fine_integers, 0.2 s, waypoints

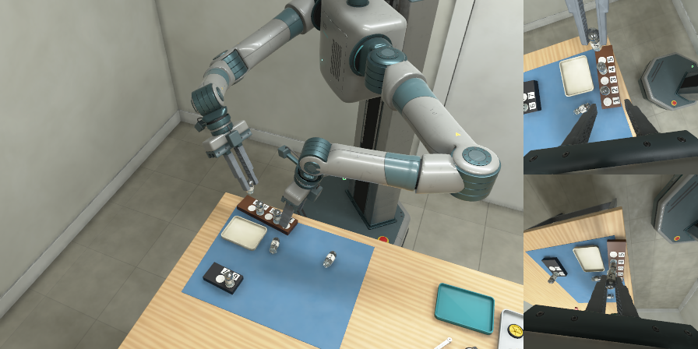R 519 350 973, -25 48 -84, -88 -47 0, 21. L 431 450 917, 16 -21 -96, -79 -61 0, 65. Camera 713 1228 1891, -18 -69 -70, -95 30 -5
51935,35016,97273,-23696,14229,6896,2077,43123,45050,91729,26936,-13230,3601,6485

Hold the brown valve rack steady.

51953,34963,96650,-23697,14223,6900,1464,43165,45069,90802,26922,-13239,3601,6485
